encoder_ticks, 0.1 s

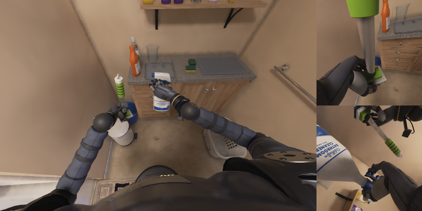R joints 20 42 -46 130 -20 -36 -29, 537 -101 1135, 99 -14 0, 14 99 0, 46, tips 15 17 124, 25 75 125, 8 80 125, -10 43 56, -22 42 51. L joints 7 22 -28 125 1 -84 67, 479 134 959, 16 -33 -93, -90 -43 0, 48, tips 15 -14 124, 21 -78 125, 3 -77 125, -13 -77 121, -28 -89 109. Torso joints 809. Base. Head -10 54. Camera 123 -13 1511, 58 -10 -81, -17 -99 0
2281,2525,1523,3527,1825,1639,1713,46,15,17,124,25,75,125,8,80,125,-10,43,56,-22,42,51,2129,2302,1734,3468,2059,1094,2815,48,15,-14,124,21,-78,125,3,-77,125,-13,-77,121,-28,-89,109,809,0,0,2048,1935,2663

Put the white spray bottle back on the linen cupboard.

2285,2523,1520,3526,1830,1636,1711,31,16,44,118,23,63,122,7,67,122,-11,42,56,-21,41,51,2128,2304,1737,3468,2062,1096,2814,33,18,-50,114,21,-56,120,4,-65,122,-13,-74,121,-28,-89,109,810,4,0,2045,1935,2663
